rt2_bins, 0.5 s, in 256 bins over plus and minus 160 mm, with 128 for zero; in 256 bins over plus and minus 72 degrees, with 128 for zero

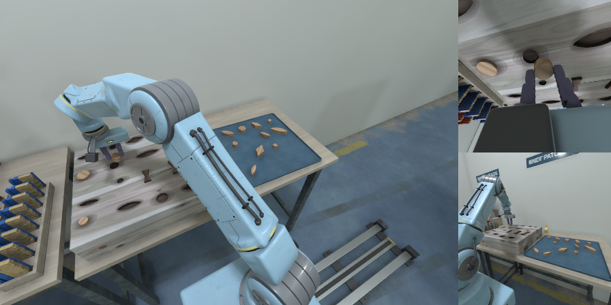R 603 287 152, 1 0 -100, 0 -100 0, 28. Base. Camera 13 148 629, 63 -32 -71, -45 -89 0

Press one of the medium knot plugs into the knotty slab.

0 131 143 128 128 128 128 255 128 128 128
